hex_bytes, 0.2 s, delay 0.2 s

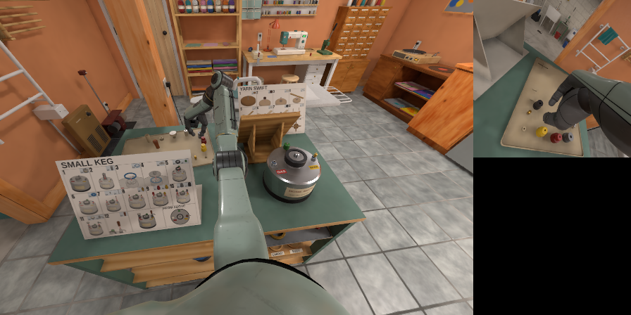R -189 468 635, -4 100 0, -100 -4 -4, 9, tips 20 36 149, 21 76 150, 8 52 89, -13 49 79. Base. Head 21 45. Camera 638, 0 71 71, 100 0 0

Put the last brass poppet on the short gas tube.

81784D9DF8078256ECEC1800800800800800800800800800800800800800800800800800
